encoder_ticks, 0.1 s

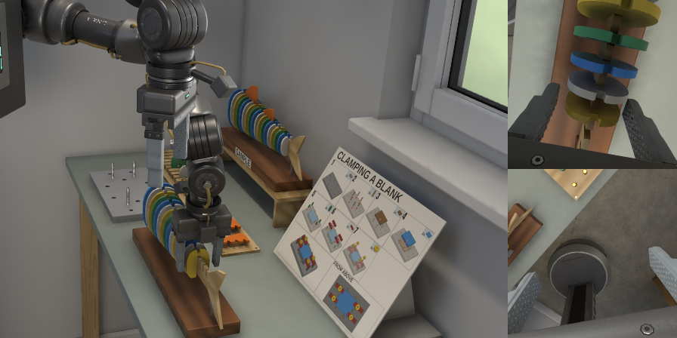R joints 129 21 -129 85 -71 38 148, 581 -252 442, 0 0 -100, 0 -100 0, 110. L joints 87 -7 -125 62 -65 15 105, 554 60 109, -7 12 -99, 84 55 1, 65. Torso joints 834. Base. Camera 870 -1209 835, -16 92 -37, 98 19 7
3517,2287,581,3013,1240,2480,3727,110,3043,1973,624,2754,1308,2217,3242,65,834,0,0,2048

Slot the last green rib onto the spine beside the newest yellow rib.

3517,2288,581,3014,1240,2479,3728,110,3061,1980,637,2776,1295,2218,3249,65,834,0,0,2048
